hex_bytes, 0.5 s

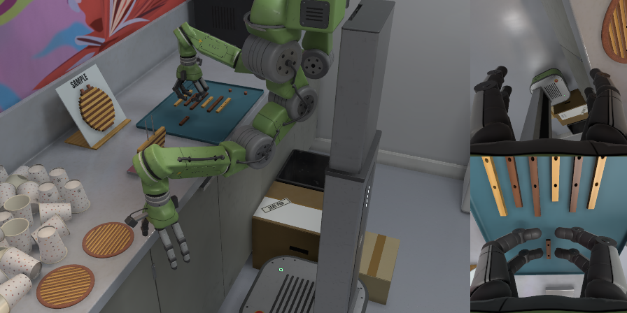R -190 873 1683, 0 100 0, 92 0 -40, 18, tips 18 -17 130, 18 17 131, -18 17 130, -18 -17 131. L -206 897 930, 0 100 0, -60 0 80, 126, tips 18 74 147, 18 -74 147, -18 -74 147, -18 74 147. Base. Camera 940, -2 56 83, 100 3 0

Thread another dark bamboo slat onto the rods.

D62736938800800800DBA800800800800800800800800800800800800800800800800800800000800800800800800800800800800800800800800800800
